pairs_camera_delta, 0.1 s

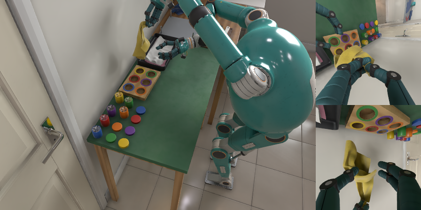R 12 -277 1339, -97 26 1, 20 75 -64, 44, tips 0 -31 145, 12 30 147, -12 30 146. L -48 -387 1229, -45 87 18, -45 -5 -89, 0, tips 0 -2 141, 12 -2 145, -12 -5 147. Base. Camera 1009, 1 -65 -76

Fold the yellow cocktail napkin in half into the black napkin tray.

R: grip=+1 thumb thumb_x=+0 thumb_y=-1 thumb_z=+0 index index_x=+0 index_y=+1 index_z=+0 middle middle_x=+0 middle_y=+0 middle_z=+0 | L: position x=+1 y=+1 z=-1 thumb thumb_x=+0 thumb_y=-22 thumb_z=-16 index index_x=+0 index_y=+21 index_z=-13 middle middle_x=+0 middle_y=+24 middle_z=-15 | base forward=+0 left=+0 turn_left=+0.0
